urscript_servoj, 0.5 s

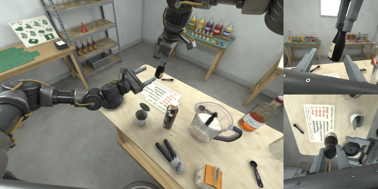R joints 118 4 -112 72 -70 26 92, 626 -47 367, 16 11 -98, -92 38 -11, 26. L joints 70 34 -103 108 29 -20 -126, 613 16 299, 66 -75 2, -73 -65 -19, 68. Torso joints 919. Base. Head 5 49. Camera 128 11 692, 66 5 -75, 9 -100 0
servoj([2.0534, 0.0701, -1.9462, 1.2519, -1.2215, 0.4521, 1.6120]) # right
rq_move(194) # right
servoj([1.2146, 0.5989, -1.7946, 1.8777, 0.5095, -0.3520, -2.2074]) # left
rq_move(97) # left
set_torso([0.919])
set_base([0.000, 0.000, 0.0000])
set_head([0.0861, 0.8490])

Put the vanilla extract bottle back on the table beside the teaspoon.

servoj([2.1279, 0.4092, -2.0438, 1.6040, -1.1334, 0.4428, 1.0900]) # right
rq_move(212) # right
servoj([1.2130, 0.6060, -1.7952, 1.8832, 0.5128, -0.3466, -2.2098]) # left
